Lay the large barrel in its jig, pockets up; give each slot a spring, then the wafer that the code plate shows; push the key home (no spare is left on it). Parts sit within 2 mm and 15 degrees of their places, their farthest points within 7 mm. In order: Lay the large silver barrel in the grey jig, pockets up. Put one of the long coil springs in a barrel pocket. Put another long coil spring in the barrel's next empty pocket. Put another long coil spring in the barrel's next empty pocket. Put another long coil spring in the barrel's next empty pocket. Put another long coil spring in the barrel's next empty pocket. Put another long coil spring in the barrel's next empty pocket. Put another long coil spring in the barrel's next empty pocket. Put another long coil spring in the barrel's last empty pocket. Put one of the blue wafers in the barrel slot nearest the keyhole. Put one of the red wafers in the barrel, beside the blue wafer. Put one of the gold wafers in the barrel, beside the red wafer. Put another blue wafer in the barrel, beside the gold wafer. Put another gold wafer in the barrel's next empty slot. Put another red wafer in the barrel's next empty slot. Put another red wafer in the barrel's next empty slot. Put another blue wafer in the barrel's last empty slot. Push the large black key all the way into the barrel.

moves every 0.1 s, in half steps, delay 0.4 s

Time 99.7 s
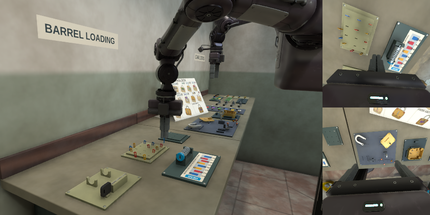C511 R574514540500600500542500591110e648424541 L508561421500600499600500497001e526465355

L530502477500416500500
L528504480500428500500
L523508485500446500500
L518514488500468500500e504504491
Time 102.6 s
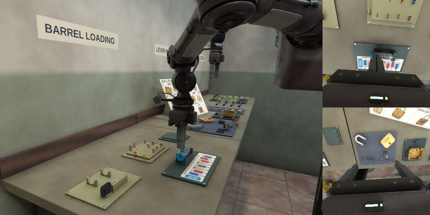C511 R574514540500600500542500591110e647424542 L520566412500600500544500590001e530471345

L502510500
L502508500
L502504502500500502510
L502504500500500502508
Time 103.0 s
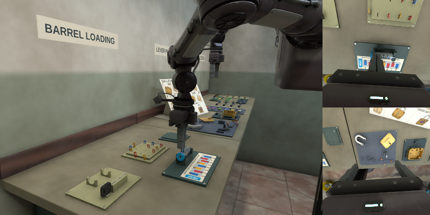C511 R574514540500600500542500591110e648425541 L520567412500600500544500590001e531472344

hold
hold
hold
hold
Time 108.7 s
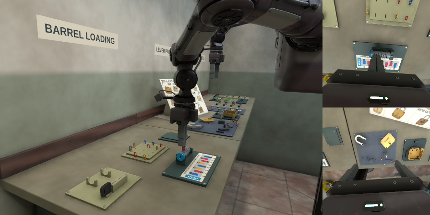C511 R574514540500600500542500591110e648425541 L521565414500600500543500590001e530469345

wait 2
L502500500
L502502500
L502504500
hold
L502500500
L502500502
L502502502
L502504500
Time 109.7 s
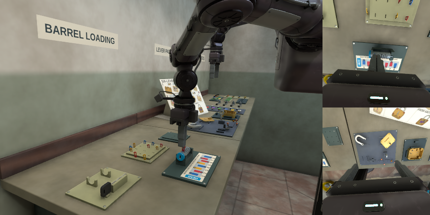C511 R574514540500600500542500591110e648425541 L521565414500600500543500590001e530469346

L500504498
L498502498
hold
L500498500
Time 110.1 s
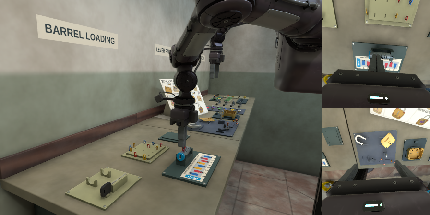C511 R574514540500600500542500591110e648425541 L521566414500600500543500590001e530470346

hold
hold
hold
L500504500
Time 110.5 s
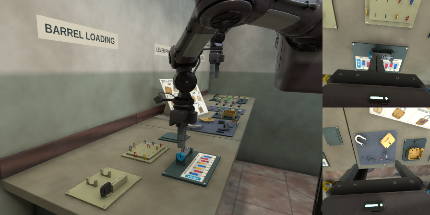C511 R574514540500600500542500591110e648425541 L521566414500600500543500590001e530470346

L500510500
L502510500
L500506498500500500510
L500504498500500500509
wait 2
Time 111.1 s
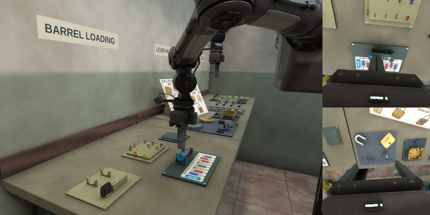C511 R574514540500600500542500591110e648425541 L521568414500600500543500590001e529470347

L503498497
L503490497
L500482500500500500503
L492480512
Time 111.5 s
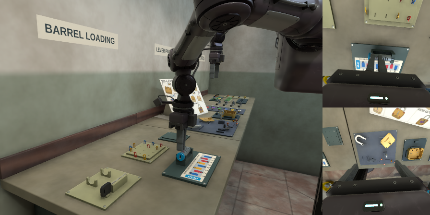C511 R574514540500600500542500591110e648425541 L520569414500600500543500590011e529471347

L481482525
L464490542
L451500556500500498500e474496569
L444510563497500497500e473500582
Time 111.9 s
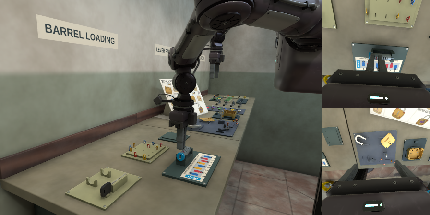C511 R574514540500600500542500591110e648425541 L520567414500600500543500590010e529470346

L444516563e477508585
L451524558500500498500e482512578
L457528548
L472530531500500500500
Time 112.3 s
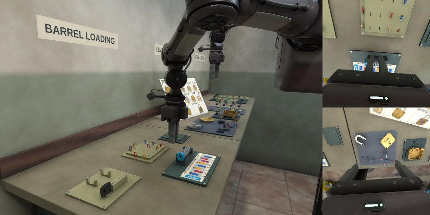C511 R574514540500600500542500591110e648425541 L513565423501600500543500590013e525469356

L485528516
L495522507
L500518500
L502512498
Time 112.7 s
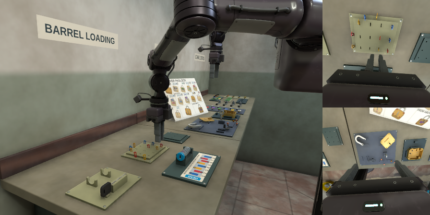C511 R574514540500600500542500591110e648425541 L500571437503600498543500590013e521472375

hold
L502500498
hold
hold
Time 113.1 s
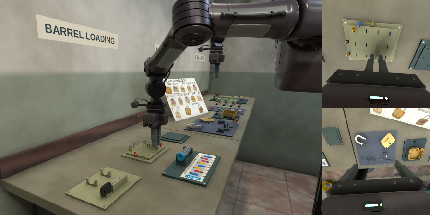C511 R574514540500600500542500591110e648425541 L499576439503600498543500590013e521475378

L502500498500500500487
hold
hold
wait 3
L502496498
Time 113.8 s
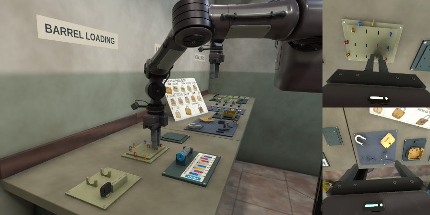C511 R574514540500600500542500591110e648425541 L499577439503600498543500590013e521475378

hold
L502492498
L502486498
L505472495
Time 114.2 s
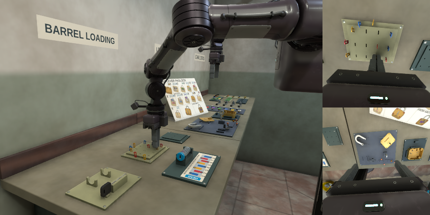C511 R574514540500600500542500591110e648425541 L499577439503600498543500590001e521475378

L512458487
L525450474
L543448454500500502500e508472443
L555456441e513470428
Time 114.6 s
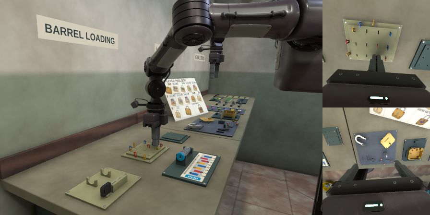C511 R574514540500600500542500591110e648425541 L499573438503600498543500590001e521474376

L561466434502500502500e520466430
L562480436502500502500e523474434
L559494440500500502500
L545506453
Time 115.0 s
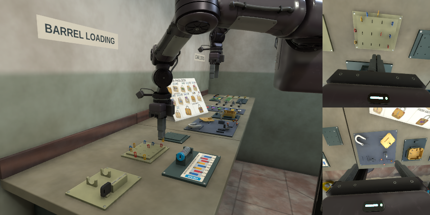C511 R574514540500600500542500591110e648425541 L506564431502600499543500590001e522469368

L528516469500500500500
L515518484
L507514494
L503508497
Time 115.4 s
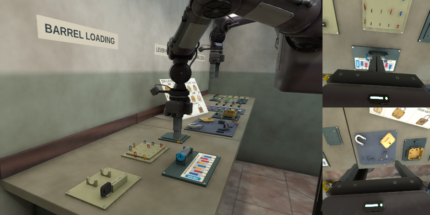C511 R574514540500600500542500591110e648426541 L519560418500600500543500590001e528464352

L502504498
L502502500
hold
hold
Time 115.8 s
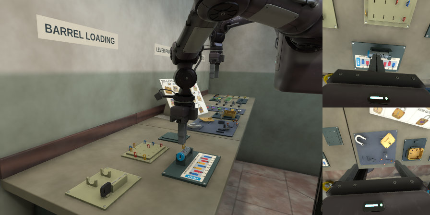C511 R574514540500600500542500591110e648426541 L521564415500600500543500590001e529466348

hold
L502502498
L502504500
hold
L504502499
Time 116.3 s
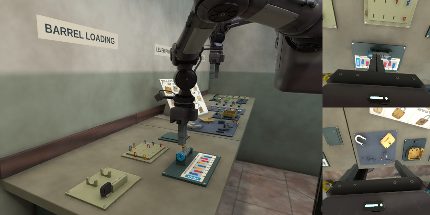C511 R574514540500600500542500591110e648426541 L521565415500600500543500590001e529467348

L504502501
hold
L502502500
hold
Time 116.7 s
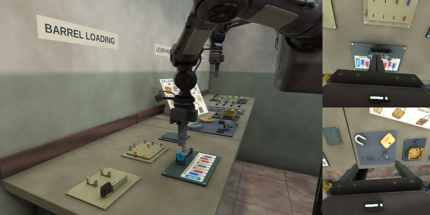C511 R574514540500600500542500591110e648426541 L521565415500600500543500590001e529467348

L503502497
L505502497
L505500497
hold
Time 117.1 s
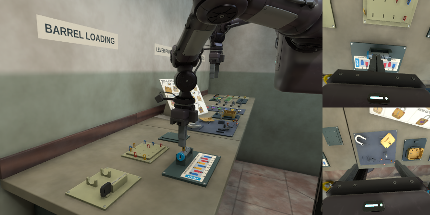C511 R574514540500600500542500591110e648426541 L522566416500600500543500590001e529467348

hold
L503504497
L502510498
L502510498
L502508498500500500510
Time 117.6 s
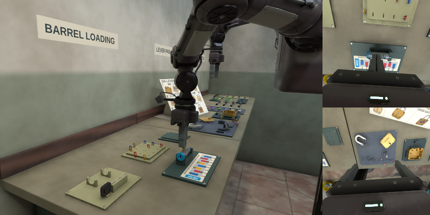C511 R574514540500600500542500591110e648426541 L522566415500600500543500590001e529468348

L502504498500500500508
hold
hold
L502498500
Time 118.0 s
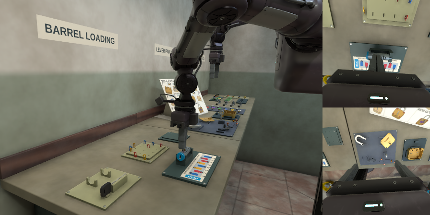C511 R574514540500600500542500591110e648426541 L522568415500600500543500590001e529468348

L502490500
L498482502500500500505
L487480517
L473482536
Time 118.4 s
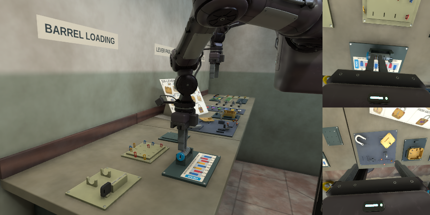C511 R574514540500600500542500591110e648426541 L522569415500600500543500590010e529469348

L455490559500500502500e477490562
L440500574501500504500e474492579
L434508584e476502587
L436514583503500503500e481512594
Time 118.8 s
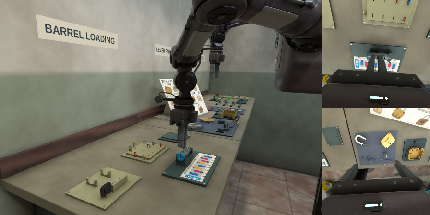C511 R574514540500600500542500591110e648426541 L521566417500600500543500590009e528468350

L437522579e487516593
L443526569
L460530550
L476530530501500504500
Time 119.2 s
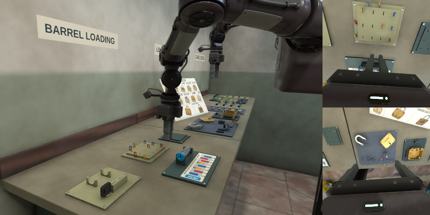C511 R574514540500600500542500591110e648425541 L506566435498600501543500590014e522467371

L488526513
L498518500
L501510496
L501506496
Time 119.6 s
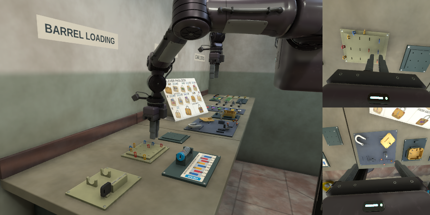C511 R574514540500600500542500591110e648425541 L496572448498600501543500590014e521471384

hold
hold
hold
hold
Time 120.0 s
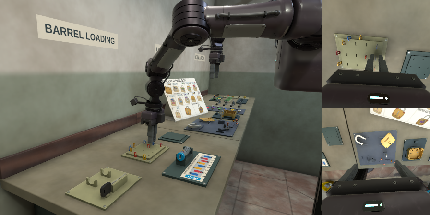C511 R574514540500600500542500591110e648425541 L494576450496600501543500590014e522474387

hold
hold
hold
hold
L502498498500500500486
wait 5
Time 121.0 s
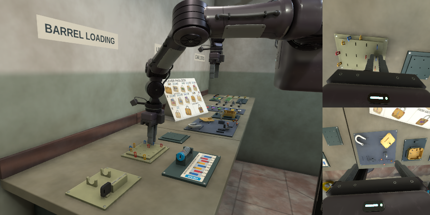C511 R574514540500600500542500591110e648425541 L494576450496600501543500590014e522474387

hold
L502496498
L501492496
L501484496
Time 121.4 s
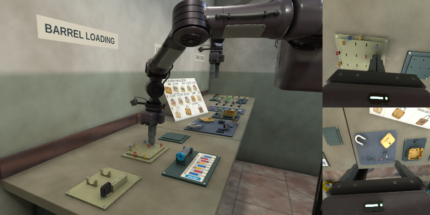C511 R574514540500600500542500591110e648425541 L494576450496600501543501590001e522474387

L507474492
L513460485
L526454468500500498500
L542454448
L554460435500500498500e505476427
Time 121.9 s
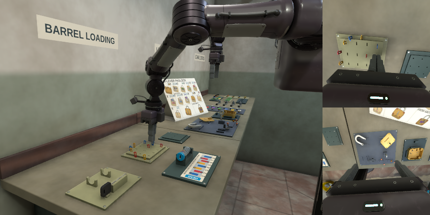C511 R574514540500600500542500591110e648425541 L494574450496600501543500590001e522473386

L559468430e510478430
L560478428499500496500
L562486427
L559494430497500497500
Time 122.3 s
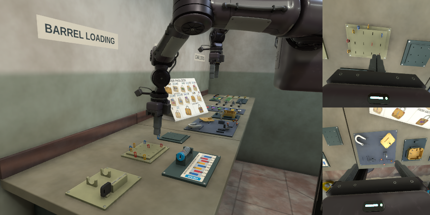C511 R574514540500600500542500591110e648425541 L503563440497600501543500590001e522467372

L554500437
L542508450
L528516467500500498500
L515516483
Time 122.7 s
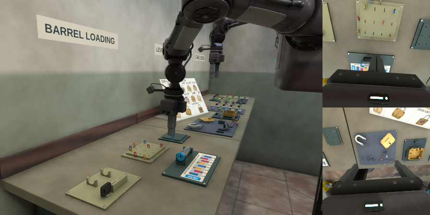C511 R574514540500600500542500591110e648425541 L514560426499600501543500590001e525465359

L507514494
L504510499
L502504500e497494505
hold
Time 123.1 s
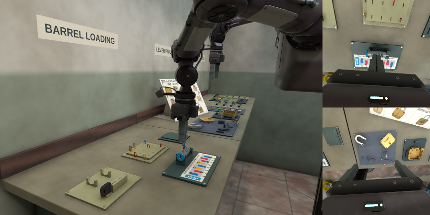C511 R574514540500600500542500591110e648425541 L522563416500600500543500590001e529467348

hold
L502500498
hold
hold
